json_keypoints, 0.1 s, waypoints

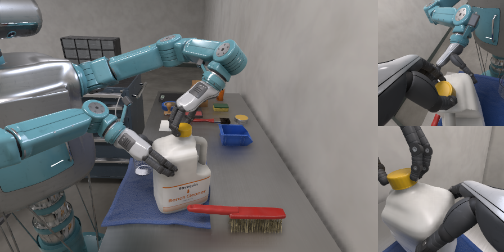R 433 258 1083, 19 72 -67, 96 -27 -1, 96, tips 19 -16 121, 21 107 123, 4 106 126. L 451 312 1173, -26 -2 -97, -6 100 -1, 37, tips 22 -21 124, 21 -71 125, 3 -73 125. Camera 827 -55 1456, -61 64 -47, 71 70 3
{"right": {"points": [409.4, 171.5, 1163.7, 376.8, 273.0, 1083.7, 488.6, 242.0, 1083.0], "thumb": [18.9, -16.1, 121.2], "index": [21.0, 107.0, 122.6], "middle": [4.1, 105.6, 126.0]}, "left": {"points": [482.0, 314.4, 1289.2, 449.3, 339.9, 1173.1, 452.8, 283.5, 1173.5], "thumb": [21.8, -20.7, 124.3], "index": [21.4, -71.3, 125.0], "middle": [2.9, -73.2, 124.8]}}

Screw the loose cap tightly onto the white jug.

{"right": {"points": [410.0, 172.3, 1163.4, 377.3, 272.4, 1082.6, 487.3, 243.8, 1082.5], "thumb": [11.8, 1.2, 124.0], "index": [21.6, 94.3, 126.0], "middle": [5.4, 92.3, 127.4]}, "left": {"points": [482.8, 313.5, 1287.4, 450.4, 333.0, 1171.5, 452.3, 290.9, 1171.6], "thumb": [11.8, -39.6, 119.2], "index": [21.2, -59.7, 122.5], "middle": [4.0, -65.8, 122.7]}}
